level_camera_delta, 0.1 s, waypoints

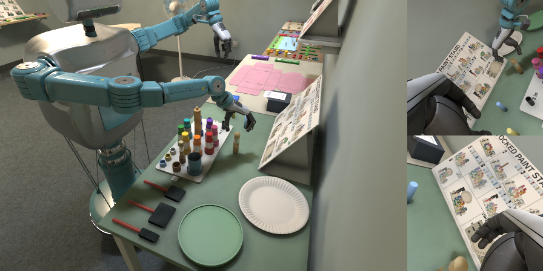R 130 528 739, 1 100 0, 100 -1 10, 64, tips 15 7 124, 21 86 125, 4 86 125. L 80 346 1056, 0 100 0, -65 0 76, 12, tips 15 -28 124, 15 -66 125, 6 -43 74. Base. Camera 1419, -1 61 79, 100 1 0

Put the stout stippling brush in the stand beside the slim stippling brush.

R500501500500500500492t500507500i500495500m500495500 L500500500500500500501t500500500i499500501m500499500 B501500500
